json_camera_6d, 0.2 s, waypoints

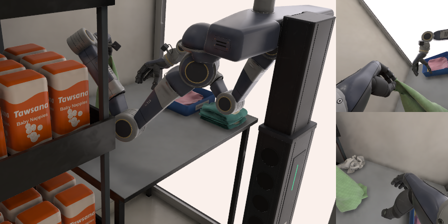R -98 -125 1667, -38 92 8, -76 -36 54, 76, tips 15 1 125, 21 92 126, 4 93 125, -13 94 122, -28 95 107. L -227 -210 1420, 5 51 86, -17 85 -49, 0, tips 15 -45 121, 21 -58 125, 4 -56 124, -13 -53 122, -28 -55 109. Base. Camera 1560, 6 -90 -44
{"right": {"position": [-0.098, -0.125, 1.667], "rotation": [-0.521, -0.147, -0.841, -0.762, -0.363, 0.536], "gripper": 0.076, "thumb": [0.015, 0.001, 0.125], "index": [0.021, 0.092, 0.126], "middle": [0.004, 0.093, 0.125], "ring": [-0.013, 0.094, 0.122], "little": [-0.028, 0.095, 0.107]}, "left": {"position": [-0.227, -0.210, 1.420], "rotation": [0.983, 0.125, -0.132, -0.175, 0.851, -0.495], "gripper": 0.000, "thumb": [0.015, -0.045, 0.121], "index": [0.021, -0.058, 0.125], "middle": [0.004, -0.056, 0.124], "ring": [-0.013, -0.053, 0.122], "little": [-0.028, -0.055, 0.109]}, "base": [0.000, 0.000, 0.000]}

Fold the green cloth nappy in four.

{"right": {"position": [-0.094, -0.133, 1.668], "rotation": [-0.463, -0.219, -0.859, -0.780, -0.360, 0.512], "gripper": 0.076, "thumb": [0.015, 0.001, 0.125], "index": [0.021, 0.093, 0.126], "middle": [0.004, 0.092, 0.125], "ring": [-0.013, 0.093, 0.122], "little": [-0.027, 0.095, 0.107]}, "left": {"position": [-0.215, -0.230, 1.417], "rotation": [0.964, 0.163, -0.209, -0.243, 0.859, -0.451], "gripper": 0.000, "thumb": [0.017, -0.056, 0.117], "index": [0.020, -0.049, 0.122], "middle": [0.004, -0.053, 0.123], "ring": [-0.013, -0.053, 0.122], "little": [-0.028, -0.055, 0.109]}, "base": [0.000, 0.000, 0.000]}
